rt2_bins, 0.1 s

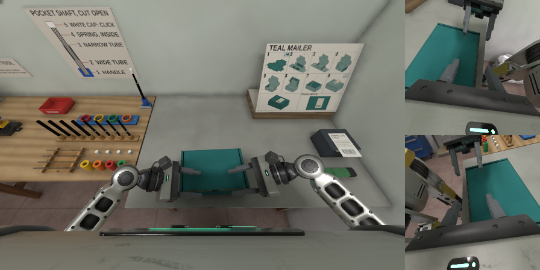R 241 -104 872, -4 87 -50, 100 6 1, 60. L 235 18 872, 5 -86 -50, -100 -4 -1, 60. Base. Head 0 55. Camera 112 0 1325, 57 0 -82, 0 -100 0

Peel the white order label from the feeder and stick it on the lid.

0 128 128 129 128 128 128 116 128 128 128 128 128 128 116 128 128 128 128 128
